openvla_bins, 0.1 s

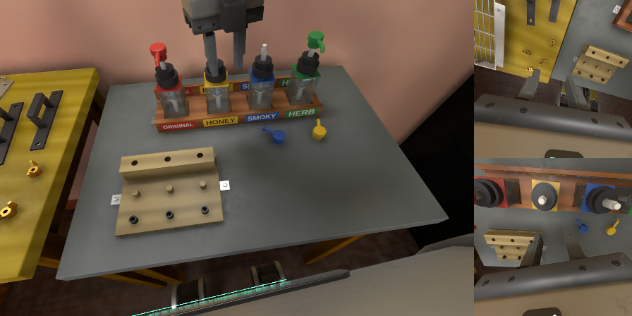R -20 -170 394, 0 56 83, 91 -34 23, 38. L -356 -67 211, 0 56 83, 97 -19 12, 45. Base. Head -11 56. Camera 1210, 0 -56 -83

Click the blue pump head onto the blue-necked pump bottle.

142 139 136 128 124 121 87 128 128 128 128 128 128 104 128 128 128 128 128
